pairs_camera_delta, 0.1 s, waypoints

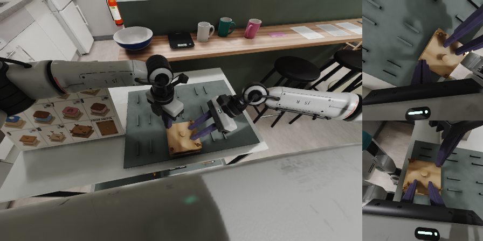R 49 51 506, -65 51 57, -19 -83 53, 38. L -56 18 519, 0 54 84, 77 54 -35, 2. Base. Head -10 57. Camera 528, 0 -54 -84

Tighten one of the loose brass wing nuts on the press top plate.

R: position x=+1 y=+7 z=+9 rotation rx=-0.3 ry=+1.1 rz=-0.7 grip=+1 | L: position x=+0 y=-2 z=+1 rotation rx=-0.1 ry=+21.3 rz=+33.0 grip=+1 | base forward=-1 left=+0 turn_left=+0.0 | head pan=+0.1 tilt=-0.1
